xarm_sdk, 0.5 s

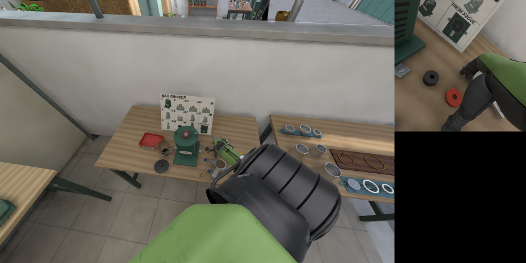R 390 -463 24, 1 0 -100, 75 -66 1, 96, tips 16 -11 123, 24 105 125, 6 105 125, -10 40 66. Base. Head -40 53. Camera 106 -48 893, 46 -38 -80, -64 -77 0
arm.set_servo_cartesian([389.8, -462.8, 23.9, 179.6, -0.6, 48.6])
arm.set_gripper_position(850)
arm.move_thumb(15.7, -11.1, 123.3)
arm.move_index(23.6, 104.8, 124.6)
arm.move_middle(5.9, 104.8, 125.3)
arm.move_ring(-10.4, 40.1, 66.0)
base.move(0.0, 0.0, 0.0)
head.move(-40.1, 53.3)

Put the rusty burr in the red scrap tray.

arm.set_servo_cartesian([398.1, -453.4, 54.8, 179.6, -0.6, 47.3])
arm.set_gripper_position(680)
arm.move_thumb(14.8, 0.9, 124.7)
arm.move_index(24.0, 92.0, 125.6)
arm.move_middle(5.9, 94.1, 125.5)
arm.move_ring(-10.4, 40.1, 66.1)
base.move(-0.1, 0.0, 0.0)
head.move(-39.9, 53.3)
